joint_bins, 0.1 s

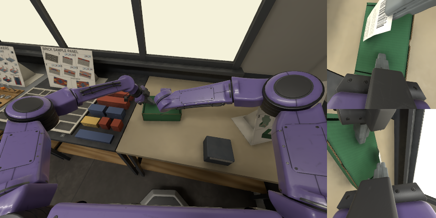R joints 114 12 59 98 -107 -72 34, 610 5 967, 79 1 -61, 61 0 79, 0. L joints 98 34 67 77 -40 -53 -52, 627 89 893, 18 -54 -82, -98 -1 -21, 0. Torso joints 714. Base. Head 2 50. Camera 125 2 1426, 65 2 -76, 3 -100 0

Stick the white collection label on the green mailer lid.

126 127 126 132 124 125 136 0 128 128 128 128 128 128 128 0 128 128 128 128 128 128
